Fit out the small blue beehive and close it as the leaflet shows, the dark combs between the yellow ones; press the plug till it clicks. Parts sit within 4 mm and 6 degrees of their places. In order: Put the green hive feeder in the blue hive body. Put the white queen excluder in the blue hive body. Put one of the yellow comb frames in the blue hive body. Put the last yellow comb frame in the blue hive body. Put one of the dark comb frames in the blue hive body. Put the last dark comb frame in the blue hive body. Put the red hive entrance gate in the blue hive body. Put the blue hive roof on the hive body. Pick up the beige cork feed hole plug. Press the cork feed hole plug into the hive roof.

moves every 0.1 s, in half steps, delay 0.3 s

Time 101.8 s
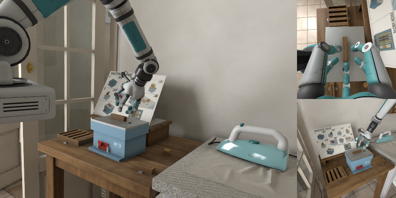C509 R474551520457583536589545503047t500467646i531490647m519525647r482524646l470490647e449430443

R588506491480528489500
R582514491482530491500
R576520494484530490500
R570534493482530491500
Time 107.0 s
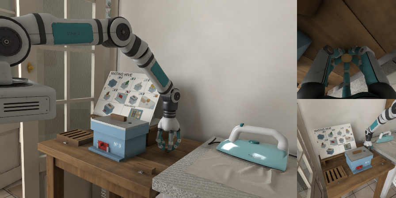C509 R526597516500600500571500429028t500479646i520493646m513518646r487518645l479494646e466474458

R500492498
hold
hold
R499478496500498500500
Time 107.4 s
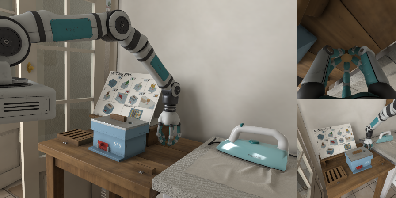C509 R526590516500600500571500429028t500479646i520493646m513518646r487518645l479494646e466469457

R497456496500494500500
R493432497500486498500
R485418496500480498500
R473408496500474498500
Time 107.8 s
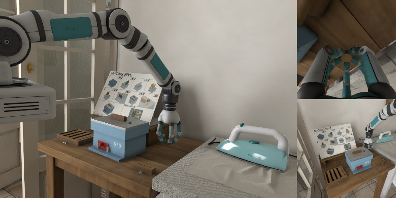C509 R526587516500600500571500430028t500479646i520493646m513518646r487518645l479494646e465468457

R461410494500470498500
R446422492500466500500m482476480
R434438492500464502500
R424456491498466502500
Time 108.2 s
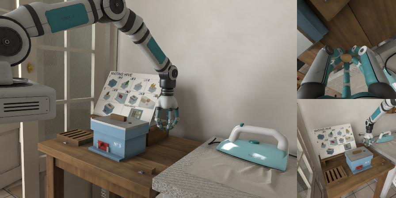C509 R521570516502600500582499443028t500479646i520493646m513518646r487518645l479494646e461454454

R418472490498466502500
R413482489500466502500
R411490489500466502500
R413498489500470502500
